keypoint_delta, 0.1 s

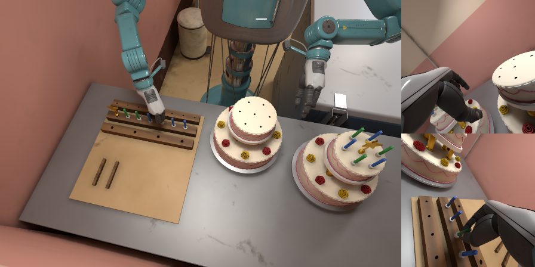R -151 753 450, 0 100 0, 40 0 -92, 0, tips 16 36 124, 16 55 125, 6 44 72. L 299 607 399, -13 88 -45, 6 46 88, 38, tips 15 -11 124, 15 -83 126, 6 -44 74. Base. Camera 842, 0 89 45, 100 0 0

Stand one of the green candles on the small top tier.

R500469500498500504502500496t500507499i501494499m500500497 L500500500500502504500498496t500500500i500500500m500500499 B500500500
